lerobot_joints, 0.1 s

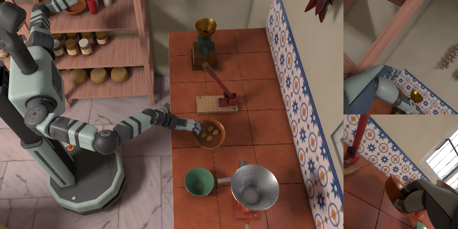R joints 99 40 62 85 32 49 -32, 691 -277 128, 48 -7 -87, 79 -40 47, 0, tips 13 35 104, 17 50 105, 4 45 105, -11 45 102. L joints 144 105 50 100 13 -17 -11, 525 456 372, 59 -80 4, -80 -59 -8, 81, tips 13 10 103, 18 -89 104, 3 -89 105, -11 -90 102. Torso joints 776. Camera 465 -966 1413, 9 52 -85, 98 -22 -3
{"right_j1.pos": 98.6, "right_j2.pos": 39.8, "right_j3.pos": 62.3, "right_j4.pos": 85.3, "right_j5.pos": 31.9, "right_j6.pos": 48.7, "right_j7.pos": -31.6, "right_grip.pos": 0, "right_thumb_x.pos": 13.4, "right_thumb_y.pos": 34.5, "right_thumb_z.pos": 103.9, "right_index_x.pos": 16.9, "right_index_y.pos": 49.6, "right_index_z.pos": 104.8, "right_middle_x.pos": 3.9, "right_middle_y.pos": 45.2, "right_middle_z.pos": 105.4, "right_ring_x.pos": -11.0, "right_ring_y.pos": 45.3, "right_ring_z.pos": 102.1, "left_j1.pos": 143.7, "left_j2.pos": 104.7, "left_j3.pos": 50.0, "left_j4.pos": 99.6, "left_j5.pos": 12.5, "left_j6.pos": -16.6, "left_j7.pos": -11.1, "left_grip.pos": 100, "left_thumb_x.pos": 12.6, "left_thumb_y.pos": 10.3, "left_thumb_z.pos": 103.3, "left_index_x.pos": 17.8, "left_index_y.pos": -89.0, "left_index_z.pos": 104.3, "left_middle_x.pos": 3.3, "left_middle_y.pos": -89.5, "left_middle_z.pos": 105.3, "left_ring_x.pos": -10.6, "left_ring_y.pos": -90.1, "left_ring_z.pos": 102.1, "t1.pos": 775.6}

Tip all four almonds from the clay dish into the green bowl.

{"right_j1.pos": 100.5, "right_j2.pos": 47.4, "right_j3.pos": 65.2, "right_j4.pos": 90.6, "right_j5.pos": 33.8, "right_j6.pos": 44.7, "right_j7.pos": -27.1, "right_grip.pos": 0, "right_thumb_x.pos": 14.9, "right_thumb_y.pos": 62.1, "right_thumb_z.pos": 88.8, "right_index_x.pos": 16.8, "right_index_y.pos": 33.5, "right_index_z.pos": 97.8, "right_middle_x.pos": 3.6, "right_middle_y.pos": 35.6, "right_middle_z.pos": 100.6, "right_ring_x.pos": -9.7, "right_ring_y.pos": 42.1, "right_ring_z.pos": 101.2, "left_j1.pos": 143.7, "left_j2.pos": 104.7, "left_j3.pos": 50.0, "left_j4.pos": 99.6, "left_j5.pos": 12.6, "left_j6.pos": -16.5, "left_j7.pos": -11.1, "left_grip.pos": 100, "left_thumb_x.pos": 12.6, "left_thumb_y.pos": 10.3, "left_thumb_z.pos": 103.3, "left_index_x.pos": 17.8, "left_index_y.pos": -89.0, "left_index_z.pos": 104.3, "left_middle_x.pos": 3.3, "left_middle_y.pos": -89.5, "left_middle_z.pos": 105.3, "left_ring_x.pos": -10.6, "left_ring_y.pos": -90.1, "left_ring_z.pos": 102.1, "t1.pos": 775.7}
